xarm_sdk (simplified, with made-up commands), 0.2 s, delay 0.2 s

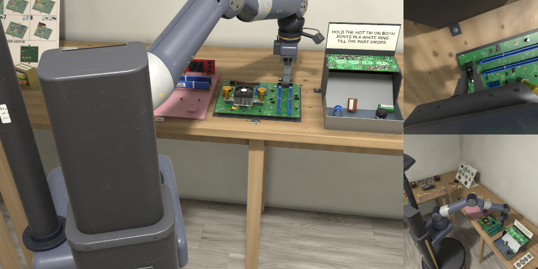R 472 -503 847, 0 0 -100, -94 34 0, 14. Base. Camera -712 -55 1469, 82 -12 -55, -17 -98 -3
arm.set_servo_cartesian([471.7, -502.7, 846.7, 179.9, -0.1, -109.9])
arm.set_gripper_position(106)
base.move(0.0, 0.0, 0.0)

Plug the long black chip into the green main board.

arm.set_servo_cartesian([471.2, -502.0, 839.4, 180.0, -0.1, -109.9])
arm.set_gripper_position(52)
base.move(0.1, 0.0, 0.0)
